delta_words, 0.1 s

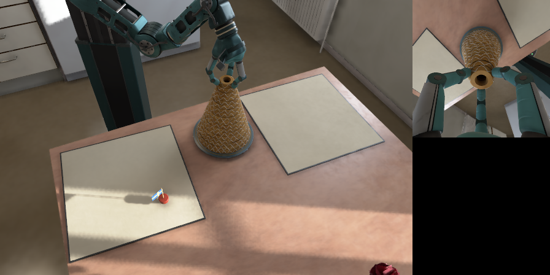R 67 675 784, 0 100 0, -68 0 73, 45, tips 0 -31 152, 27 16 152, -26 15 152. Base. Camera 948, 0 78 63, 100 0 0

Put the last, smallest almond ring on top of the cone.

R down 1 tipaway 0 close 15t500509497i489493496m511494496 B500500500
